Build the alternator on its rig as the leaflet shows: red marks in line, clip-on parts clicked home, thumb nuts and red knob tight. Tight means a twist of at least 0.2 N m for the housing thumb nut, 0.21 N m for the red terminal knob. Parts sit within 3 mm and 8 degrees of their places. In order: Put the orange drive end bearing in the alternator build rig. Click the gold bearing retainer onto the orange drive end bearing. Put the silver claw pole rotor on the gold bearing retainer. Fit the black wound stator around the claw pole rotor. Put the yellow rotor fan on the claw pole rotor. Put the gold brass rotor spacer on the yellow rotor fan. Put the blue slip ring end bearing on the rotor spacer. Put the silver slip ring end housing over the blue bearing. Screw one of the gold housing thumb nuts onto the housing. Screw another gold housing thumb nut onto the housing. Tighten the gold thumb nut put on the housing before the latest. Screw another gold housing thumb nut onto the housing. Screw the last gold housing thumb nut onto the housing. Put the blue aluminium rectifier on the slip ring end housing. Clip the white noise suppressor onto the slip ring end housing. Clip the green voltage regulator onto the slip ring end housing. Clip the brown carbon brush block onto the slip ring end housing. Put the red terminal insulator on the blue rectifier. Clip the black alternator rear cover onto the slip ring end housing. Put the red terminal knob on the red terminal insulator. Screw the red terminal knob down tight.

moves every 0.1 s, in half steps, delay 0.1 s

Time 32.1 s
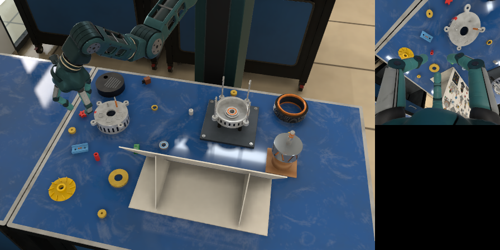C552 R418696423500600500598500519047t500468652i528516653m473516653e465676471

R490506472499550502500t500485500i513508500m487508500
R491508467496560502500m489506500
R490506469488564507500
R489506471478564511500
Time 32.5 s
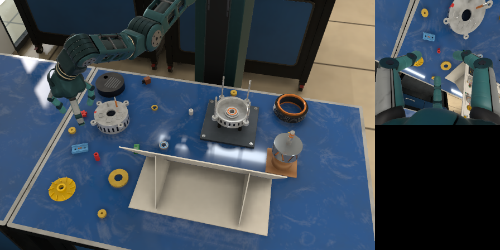C552 R416697417499600498598500481076t500453652i540523653m460523653e466666468

R490508472469562513500
R492510473465562513500
R494510474464560510500
R494508474462558506500
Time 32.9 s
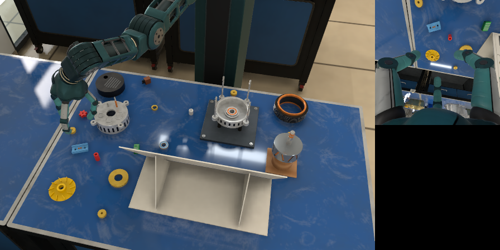C552 R414699411487598482583501444079t500452652i541524653m459524653e468663466

R495508472461560500500
R496510473463560494500
R496508473461558490500
R497508476459556489500
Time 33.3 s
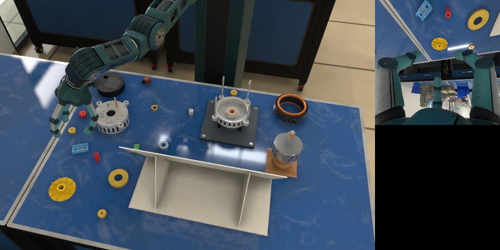C552 R412701404473589463547479414079t500452652i541524653m459524653e468663466

R498510477460556485500
R498508477460556480500
R502508479459554475500
R503508481459552472500
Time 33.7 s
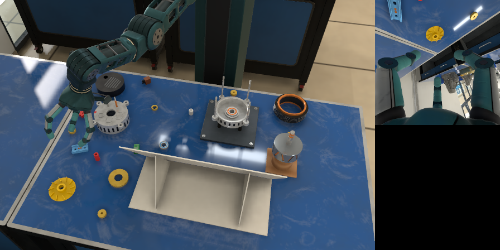C552 R411702399464579451506450414079t500452652i541524653m458524653e467664467

R506508480464552468500
R508508481469552464500
R510506482471552461500
R511508483472552459500
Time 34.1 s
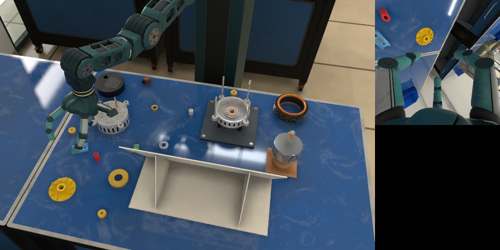C552 R413704395462574445462433436079t500452652i541524653m458524653e464664468

R515506486473550458500
R516508487473550458500
R518508488477552455500
R521508490484552453500
